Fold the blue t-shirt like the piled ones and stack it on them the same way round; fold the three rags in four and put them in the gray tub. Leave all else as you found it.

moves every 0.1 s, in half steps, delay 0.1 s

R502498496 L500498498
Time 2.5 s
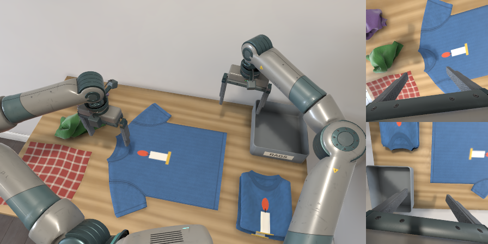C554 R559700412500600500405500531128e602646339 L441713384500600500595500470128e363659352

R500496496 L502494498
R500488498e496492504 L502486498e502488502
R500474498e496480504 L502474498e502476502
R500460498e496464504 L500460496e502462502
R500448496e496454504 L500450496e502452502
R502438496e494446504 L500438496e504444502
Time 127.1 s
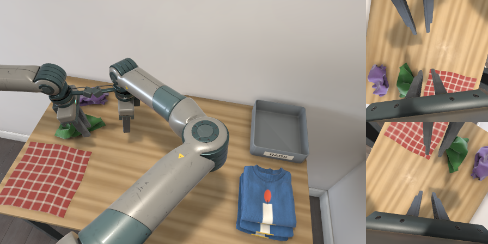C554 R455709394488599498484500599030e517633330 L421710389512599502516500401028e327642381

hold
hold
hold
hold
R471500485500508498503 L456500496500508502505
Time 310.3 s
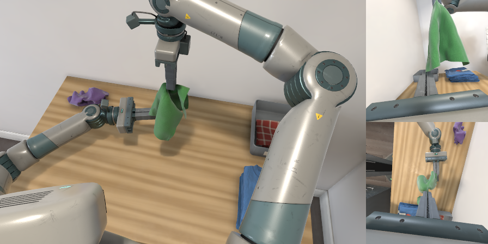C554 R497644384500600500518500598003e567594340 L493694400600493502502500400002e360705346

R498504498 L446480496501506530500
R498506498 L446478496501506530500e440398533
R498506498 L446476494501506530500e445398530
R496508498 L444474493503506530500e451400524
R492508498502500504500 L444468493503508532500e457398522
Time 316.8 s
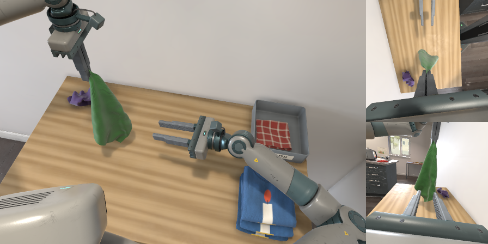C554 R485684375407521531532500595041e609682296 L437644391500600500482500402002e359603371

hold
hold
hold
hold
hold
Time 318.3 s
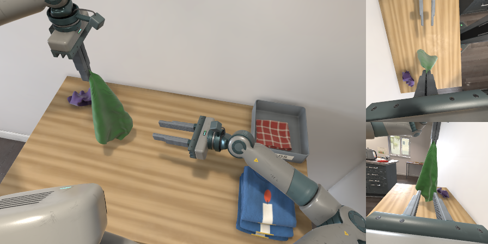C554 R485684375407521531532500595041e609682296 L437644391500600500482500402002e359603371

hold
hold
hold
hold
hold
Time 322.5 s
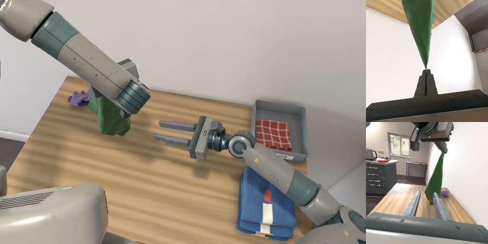C554 R485684375407521531532500595041e609682296 L438644411445529579418500443002e411567365

hold
hold
hold
hold
L496498500
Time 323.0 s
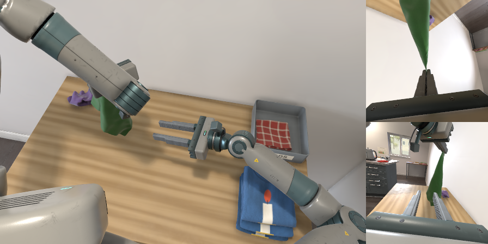C554 R485684375407521531532500595041e609682296 L437644411445528579418500443002e412567365

hold
hold
hold
hold
L498500498
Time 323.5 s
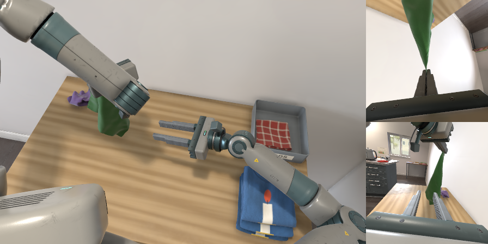C554 R485684375407521531532500595041e609682296 L437644412445528579418500443002e412567365

hold
hold
hold
hold
hold
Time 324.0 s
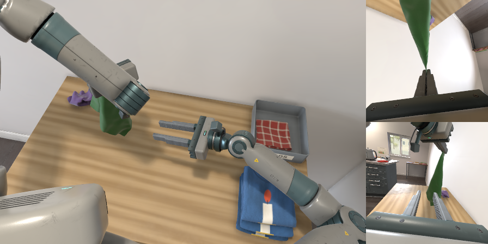C554 R485684375407521531532500595041e609682296 L437644412445528579418500443002e412567365

hold
hold
hold
hold
hold
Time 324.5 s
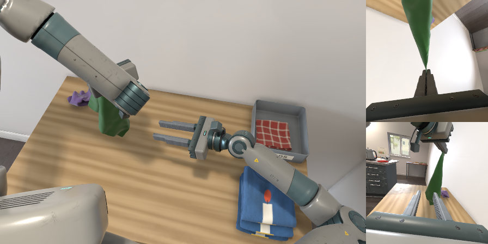C554 R485684375407521531532500595041e609682296 L437644412445528579418500443002e412567365

hold
hold
hold
hold
hold
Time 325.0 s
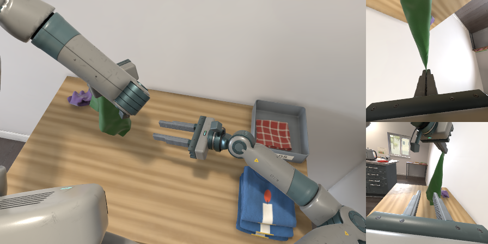C554 R485684375407521531532500595041e609682296 L437644412445528579418500443002e412567365

hold
L494496496494492492500
L492496494487482481500
L490494492481474473500
L490494490477472469500
L491494488477472469500e456496496
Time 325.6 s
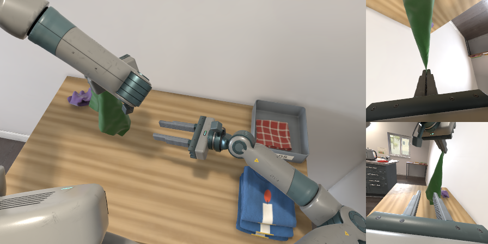C554 R485684375407521531532500595041e609682296 L437644411442537573423503437002e408567365

L493494488477472469500
L495496488477472469500
L495496488477472469500
L495496488477472469500
L495496486479472471500
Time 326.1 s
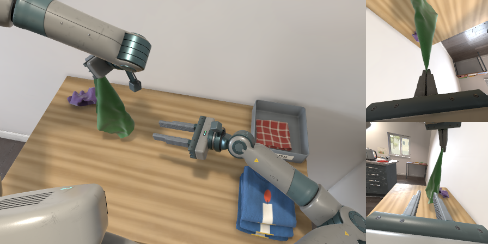C554 R485684375407521531532500595041e609682296 L436643409440561553439508421002e399567364

L497498486479472471500
L499498486479472471500
L499498486477472469500
L501498484477472469500
L501498484477472469500e466518506
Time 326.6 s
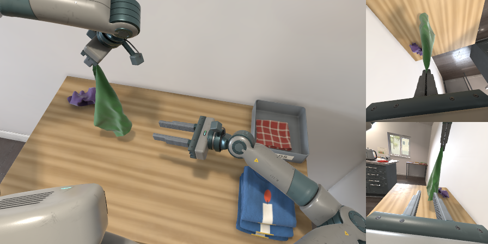C554 R485684375407521531532500595041e609682296 L435643406447579530457506410002e391570365

L501500484479472471500e470516505
L501500486487466473500
L501498488495460478500
L501498488501456482500
L501498488505454482500
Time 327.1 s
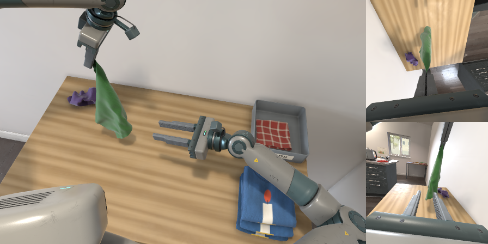C554 R485684375407521531532500595041e609682296 L436643404461591509480501402002e383572365

L501498488505454482500
L501498488505454482500e482500495
L501498488505454484500
L501498488505454484500
L501498488505452484500
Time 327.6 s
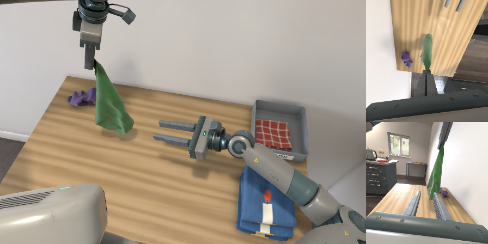C554 R485684375407521531532500595041e609682296 L436643402471596501513505401002e379573364

L501498488505452482500
L500498490505454482500
L500498490505454482500e472500489
L500498490503454482500
L502498490503454484500
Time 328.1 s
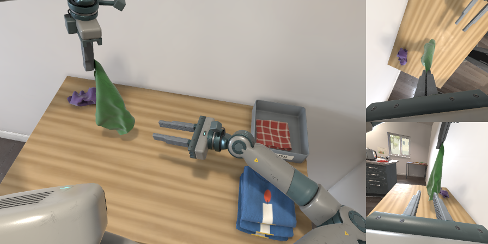C554 R485684375407521531532500595041e609682296 L436643400483598497546505412002e373573362

L502498492505454484500
L504498492505454484500
L502498492503452488500
L500498492500452494500e494492492
L500498492498452498500
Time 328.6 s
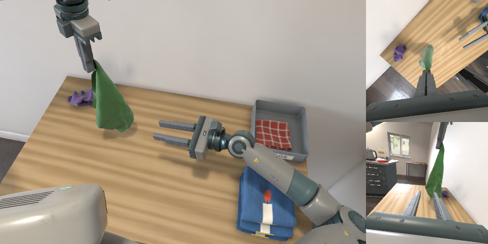C554 R485684375407521531532500595041e609682296 L437643399495600496573501432002e366573358

L504498492498454500500e508498502
L504498490498454502500e504512510
L504498490496454502500e506510510
L504498490496454502500
L506498492496452500500
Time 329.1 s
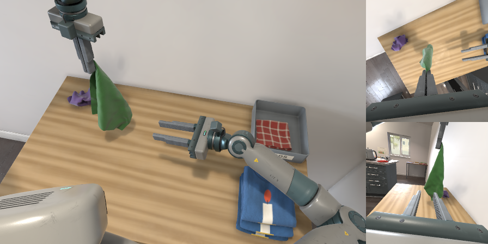C554 R485684375407521531532500595041e609682296 L438643398497600493592500461002e366573358

L508498490498452500500e506502504
L510498490498454500500e504510510
L508498490498454502500e504510510
L508500492498456502500e506504506
L506500494498468500500e508498502
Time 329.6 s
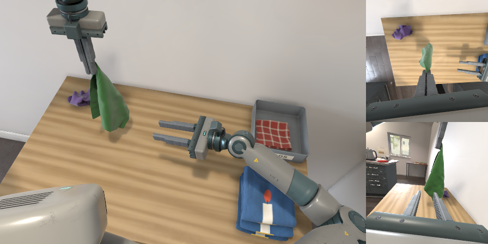C554 R485684375407521531532500595041e609682296 L440643396500600490600500494002e366573359

L504498494
hold
hold
L498498498
hold
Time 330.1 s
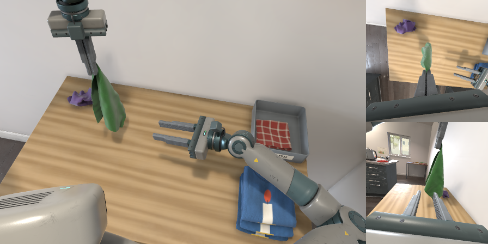C554 R485684375407521531532500595041e609682296 L440643396501599490600500508002e367573358

hold
hold
hold
hold
hold
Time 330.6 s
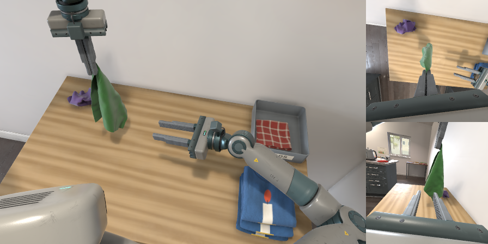C554 R485684375407521531532500595041e609682296 L440643396501599490600500508002e366573358

hold
hold
hold
hold
hold
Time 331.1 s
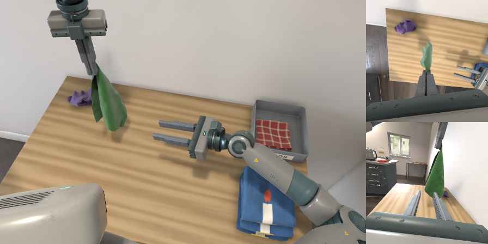C554 R485684375407521531532500595041e609682296 L440643396501599490600500508002e366573358

hold
hold
hold
hold
hold
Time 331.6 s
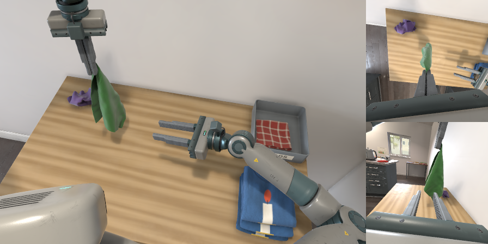C554 R485684375407521531532500595041e609682296 L440643396501599490600500508002e366573358

hold
hold
hold
hold
hold
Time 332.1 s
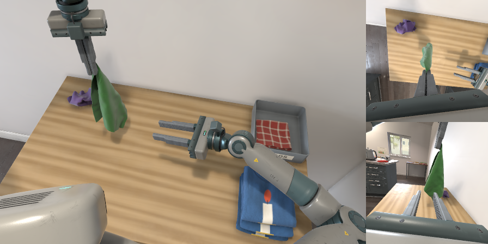C554 R485684375407521531532500595041e609682296 L440643396501599490600500508002e366573358

hold
hold
hold
hold
hold
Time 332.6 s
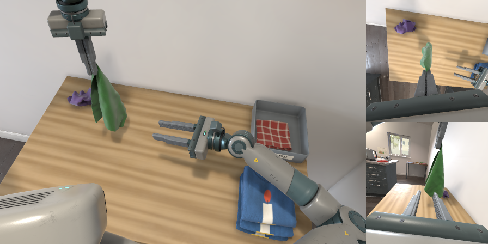C554 R485684375407521531532500595041e609682296 L440643396501599490600500508002e366573358

hold
hold
hold
hold
hold
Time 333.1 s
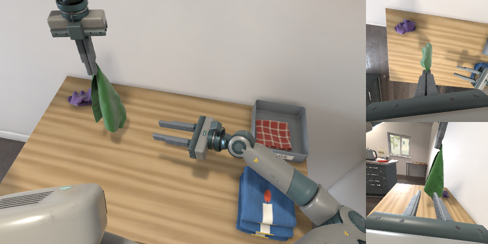C554 R485684375407521531532500595041e609682296 L440643396501599490600500508002e366573358

hold
L500498498496488500500
L500496498490476498500e499520514
L500496498486468495500e493532520
L498494500484466493500
L498496498484466493500
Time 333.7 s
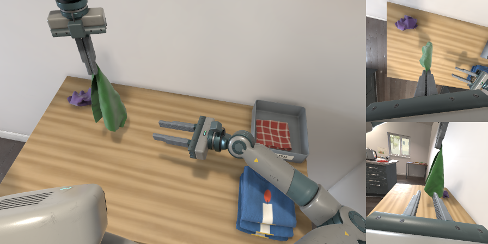C554 R485684375407521531532500595041e609682296 L441643396503599486598499518002e366575359

L498496498484464493500
L500496496484464495500
L500496498486464495500e488522509
L500496498486466495500e483532513
L498496496486466493500
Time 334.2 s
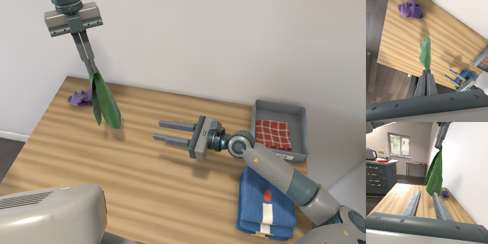C554 R485684375407521531532500595041e609682296 L440642396513596477591498542002e363579361

L498496496484466493500
L500496496484466491500
L500496496482468489500
L502496496483470483500e468536501
L502496496483472479500e458550502
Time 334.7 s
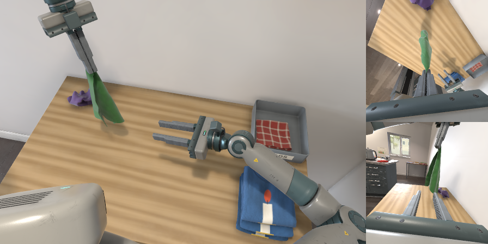C554 R485684375407521531532500595041e609682296 L440642396524593471578500563002e358584361

L502496496483472477500
L500494494483472477500
L500494494483472477500
L502494492483472477500
L502496492483472477500
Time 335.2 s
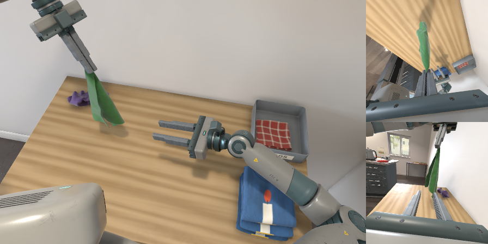C554 R485684375407521531532500595041e609682296 L441641395544583467563497578002e348593359

L502496494483472477500
L500496494483472477500e455548484
L502496496483474477500e457556486
L502496494483474477500
L504494496485478473500
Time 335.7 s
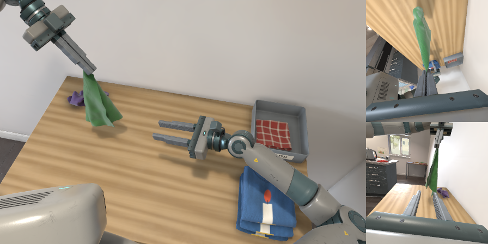C554 R485684375407521531532500595041e609682296 L441641394564570469546498589002e338602355

L504494494487480469500
L504494496487484467500e461560480
L504494496488486465500
L504494498488486465500e467572482
L504494496490486465500
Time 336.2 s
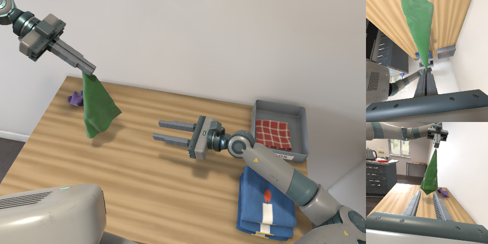C554 R485684375407521531532500595041e609682296 L442640394581552473533499595002e329613350

L502494496490486465500e469574479
L502494496490486465500
L502496496491488468500e477560479
L502496498491488474500
L504496498493490478500
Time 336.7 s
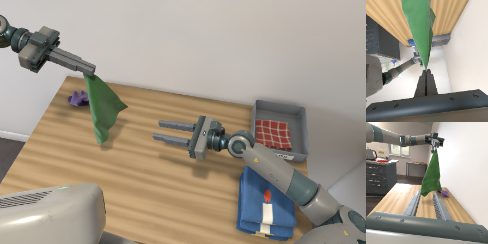C554 R485684375407521531532500595041e609682296 L442640394593528478523499597002e322627345

L502496498495492484500
hold
hold
hold
hold
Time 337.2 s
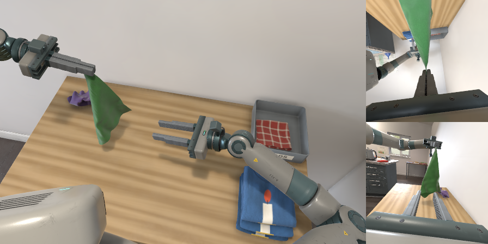C554 R485684375407521531532500595041e609682297 L442639394597517482518500598002e320635343

hold
hold
hold
L504498496
hold
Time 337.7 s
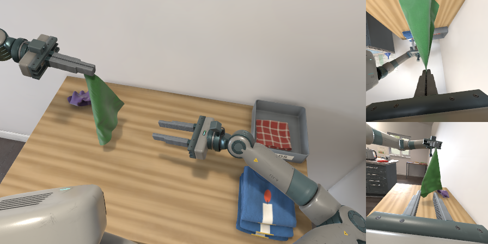C554 R485684375407521531532500595041e609682297 L442639394597517482518500598002e320635342

hold
hold
hold
hold
hold
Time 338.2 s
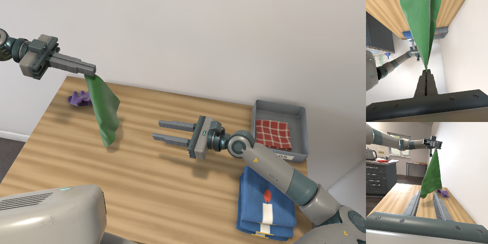C554 R485684375407521531532500595041e609682297 L443639394597517482518500598002e320635343

hold
hold
hold
hold
hold
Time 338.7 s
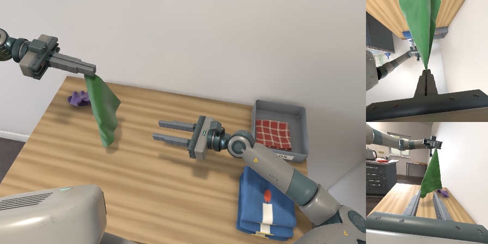C554 R485684375407521531532500595041e609682297 L443639394597517482518500598002e320635343

hold
hold
hold
hold
hold
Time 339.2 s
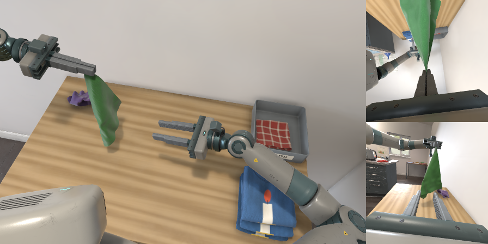C554 R485684375407521531532500595041e609682297 L443639394597517482518500598002e320635343

hold
hold
hold
hold
hold
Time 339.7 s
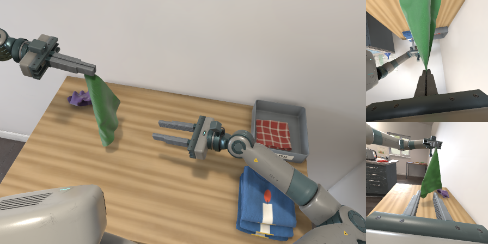C554 R485684375407521531532500595041e609682297 L443639394597517482518500598002e320635343

hold
hold
hold
hold
hold
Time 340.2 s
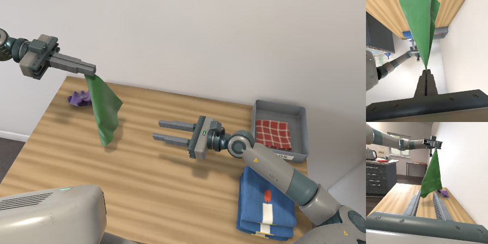C554 R485684375407521531532500595041e609682297 L443639394597517482518500598002e320635343

hold
hold
hold
hold
hold
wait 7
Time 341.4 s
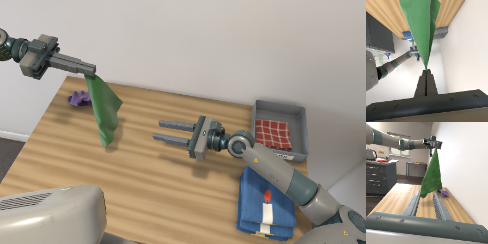C554 R485684375407521531532500595041e609682297 L443639394597517482518500598002e320635343

hold
hold
hold
hold
hold
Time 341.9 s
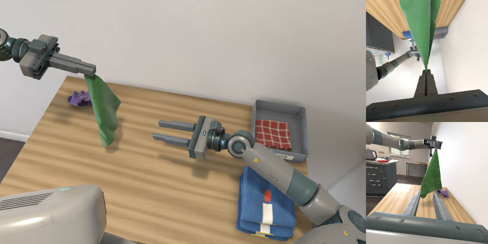C554 R485684375407521531532500595041e609682297 L443639394597517482518500598002e320635343

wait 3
R500498498 L502496496500502500500
R498502508500492500500 L502496490500508500500
R493506518500484500500 L503498484500516500500
R491510526500478502500 L503500480500522500500
R489512528500474502500 L503498478500526500500
